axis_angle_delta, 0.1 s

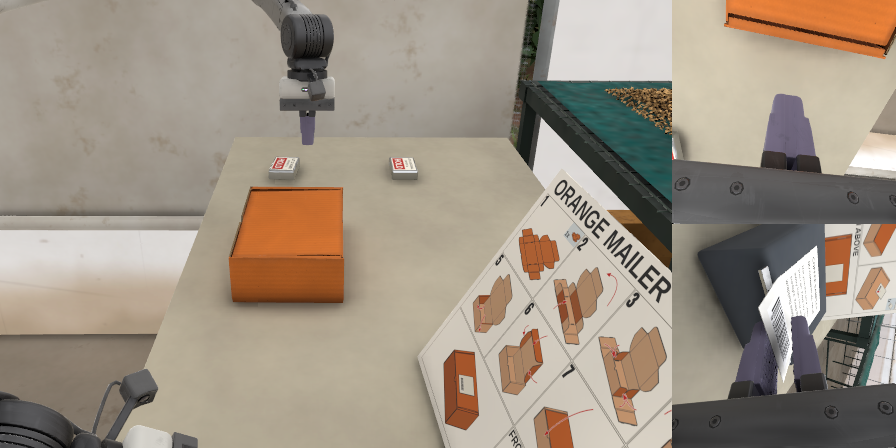R 404 -459 91, 83 26 -50, 48 15 86, 16. L 355 280 156, 2 -14 -99, -99 -12 0, 0. Base. Camera 527 -798 539, -10 88 -46, 99 11 1

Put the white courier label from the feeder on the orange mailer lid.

right position: 0.0 0.0 0.0; gripper: 0.0
left gripper: 0.0
base: 0.0 0.0 0.0
